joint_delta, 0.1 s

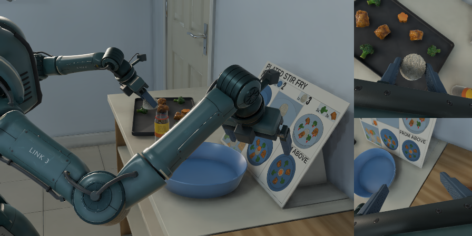R joints 54 40 -17 82 -112 91 -24, 604 -301 220, 47 44 -76, 67 -74 -1, 110. L joints 30 61 -32 114 -141 76 50, 516 355 97, 60 12 -79, 21 -98 2, 50. Torso joints 386. Base. Camera 193 -1068 611, 27 89 -37, 96 -28 1

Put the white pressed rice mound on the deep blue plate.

R500500500499500500499500 L518482492494498511489495 B500500500
